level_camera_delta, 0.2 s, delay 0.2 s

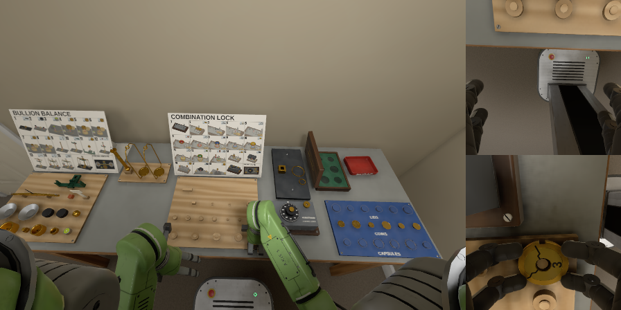R 82 789 198, 0 100 0, -5 0 -100, 36, tips 18 -27 130, 18 25 130, -18 26 130, -18 -26 130. L -183 674 88, 0 100 0, 100 0 -2, 126, tips 18 74 147, 18 -74 147, -18 -74 147, -18 74 147. Base. Camera 794, 0 79 61, 100 0 0

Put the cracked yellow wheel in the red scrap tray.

R507447507500510500485t500503499i500495498m500495499r500505499 L500500500500500500500 B500500500
